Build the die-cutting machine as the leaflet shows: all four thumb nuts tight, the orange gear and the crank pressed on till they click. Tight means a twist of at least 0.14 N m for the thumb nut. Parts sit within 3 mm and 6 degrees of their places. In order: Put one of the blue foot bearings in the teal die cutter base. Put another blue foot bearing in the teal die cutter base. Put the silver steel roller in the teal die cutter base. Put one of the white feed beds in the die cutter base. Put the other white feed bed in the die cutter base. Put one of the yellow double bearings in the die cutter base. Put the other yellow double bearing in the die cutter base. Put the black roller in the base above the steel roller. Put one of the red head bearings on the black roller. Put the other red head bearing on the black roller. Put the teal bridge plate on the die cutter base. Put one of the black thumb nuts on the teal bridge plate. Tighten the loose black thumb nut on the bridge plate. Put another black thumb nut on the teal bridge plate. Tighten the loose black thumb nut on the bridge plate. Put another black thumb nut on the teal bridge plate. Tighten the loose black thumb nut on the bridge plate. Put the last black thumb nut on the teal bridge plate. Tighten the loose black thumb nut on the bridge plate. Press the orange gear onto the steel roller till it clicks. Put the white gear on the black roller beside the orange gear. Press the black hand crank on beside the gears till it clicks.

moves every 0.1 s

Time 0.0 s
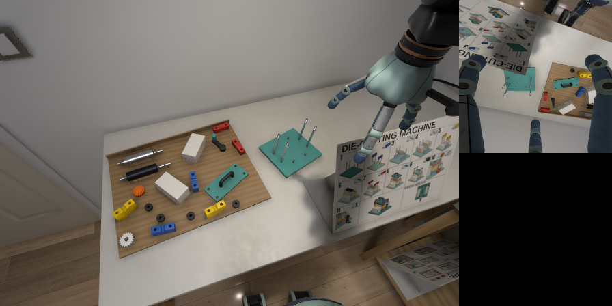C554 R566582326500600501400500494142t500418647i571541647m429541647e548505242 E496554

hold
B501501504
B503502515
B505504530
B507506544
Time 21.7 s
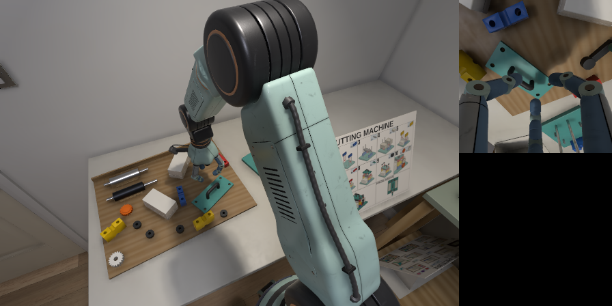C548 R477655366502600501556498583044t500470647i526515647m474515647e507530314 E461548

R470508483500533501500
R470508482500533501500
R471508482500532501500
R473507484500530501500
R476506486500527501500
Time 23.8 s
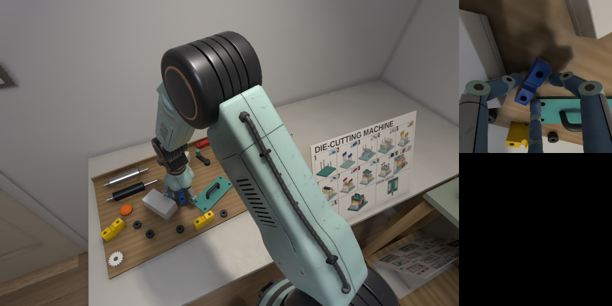C548 R458672355500600500594500533044t500470647i526515647m474515647e493540316 E461548

hold
R500500500t500505500i496497500m505497500
hold
Rt500505500i496497500
Rt500505500i495497500m505497500
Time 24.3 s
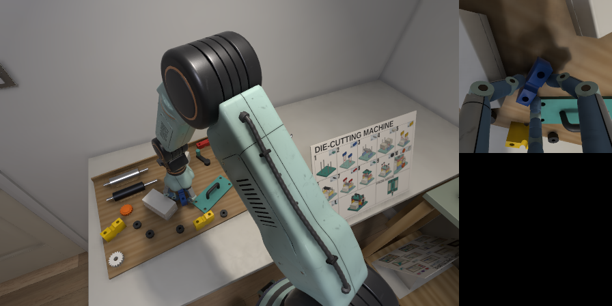C548 R459672355500600500594500533034t500475647i522512647m479512647e493540316 E461548

Rt500505500i495498500m505497500
Rt500505500i495498500m505497500
Rt500500499i495497500m505497500
Rt500502499i499499499m502498499
Rt500507497i494495496m507495496
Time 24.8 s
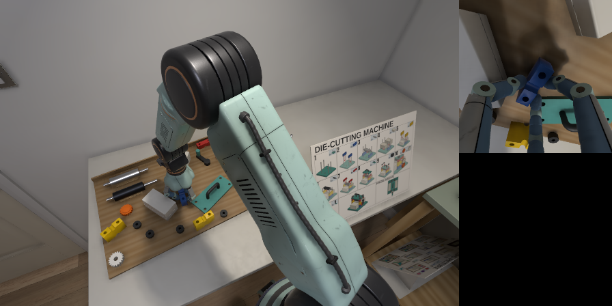C548 R459672355500600500594500533026t500477647i517511647m484510647e493540316 E461548

Rt500513495i489493494m511492493
Rt500516493i486490492m515490491
Rt500515494i487491493
Ri492491495m509491495
hold
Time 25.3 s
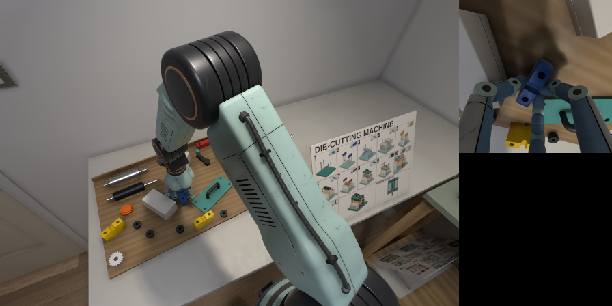C548 R459672355500600500594500533014t500478647i507509643m494509643e493540316 E461548

Rm504491496
R500499500
R501492500500499500500
R503485502
R513478507500498500500
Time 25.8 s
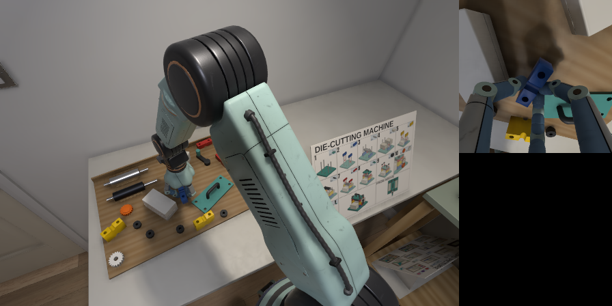C548 R460667356500600500594500534014t500478647i507509643m494509643e494538315 E461548

R524474513500497500500
R536475519499495501500
R545479523499494501500
R550481525499494501500t500515493i496491496m503490496
R550481526499493501500
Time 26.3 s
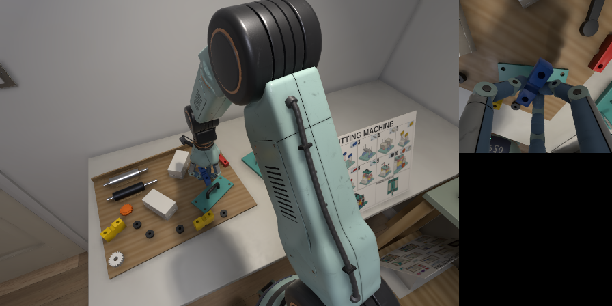C548 R482655367497600499590503543014t500478647i508509643m494509643e508530315 E461548

R550480526499493500500
R549481526499493500500
R550480526499493501500i497490496m503489496
R550481526499493501500
R550480526500493501500
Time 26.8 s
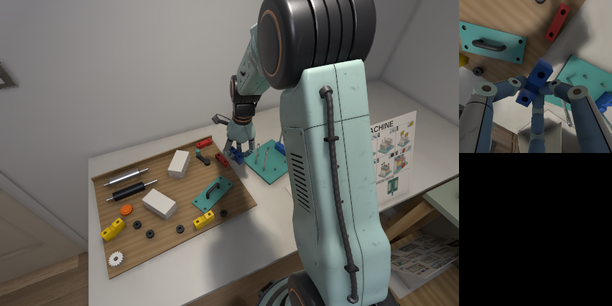C548 R510644381495600497583506555014t500478647i508509643m494509643e521527317 E461548

R548481525500494501500
R542484522500494500500
R535488518499495500500
R523497512499497500500
R513505507
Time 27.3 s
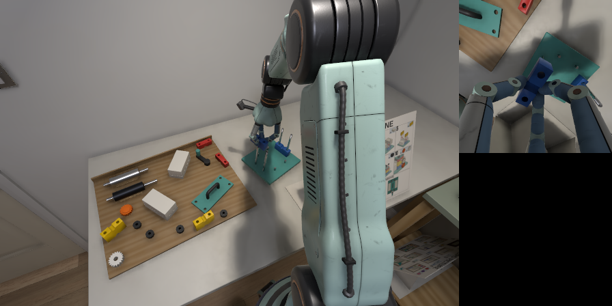C548 R528639390494600495578508562014t500478647i508509643m494509643e530528321 E461548

R505506503
Rt500516493i498490497m502489497
hold
hold
R501500499
R503501498
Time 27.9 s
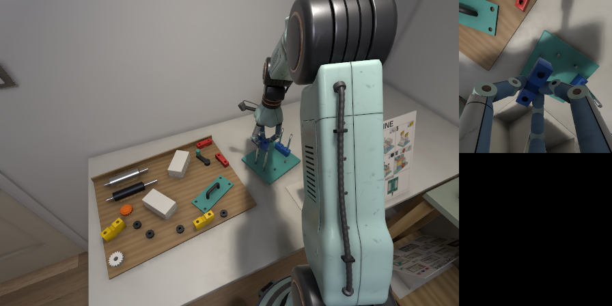C548 R529640391494600496578507562014t500478647i508508643m494509643e531529322 E461548

R504501497
R504502497
R503503498m501489496
R501505500
R500505500
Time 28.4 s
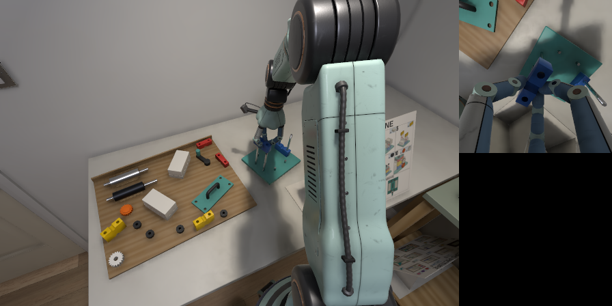C548 R531641390494600496578507562014t500478647i508508643m493508643e531529322 E461548

R500500500
Ri499490497m501489497
hold
R500500500
hold
hold
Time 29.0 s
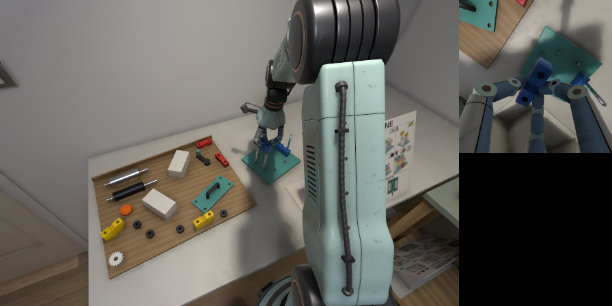C548 R531641390494600496578507562014t500478647i508508643m493508643e532529322 E461548

R500497500
R500495500t500517492i500490497m500488497
hold
hold
Rt500515493i494493495m506492495
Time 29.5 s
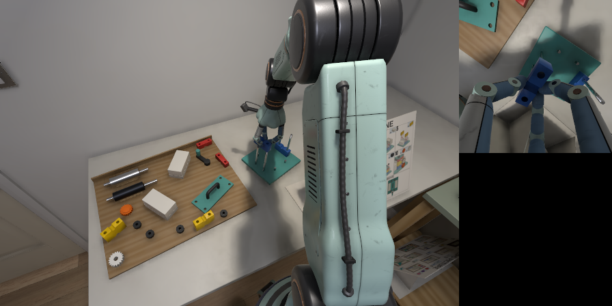C548 R531640390494600496578507562014t500478647i508508643m493508643e531528321 E461548

hold
hold
R501502500
R502504499501500501500
R502505499
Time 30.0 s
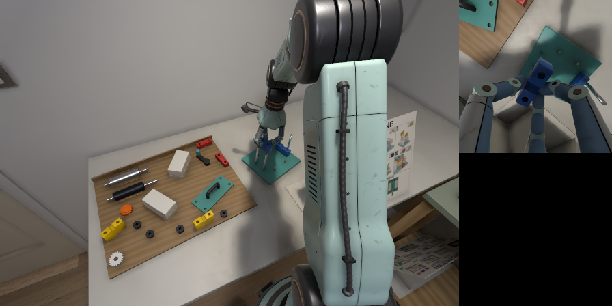C548 R531641389493600496578507562014t500478647i507509643m493509643e532528321 E461548

R501505499
R500505500
R500505500
R500506500
R500506500
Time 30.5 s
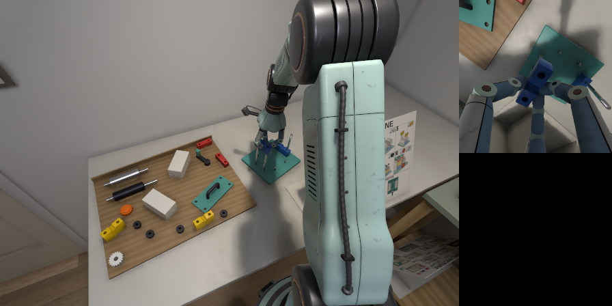C548 R531644389493600496578507562014t500478647i507509643m494509643e532529322 E461548

R500504500
hold
hold
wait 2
R500500500499499501500
R499502500
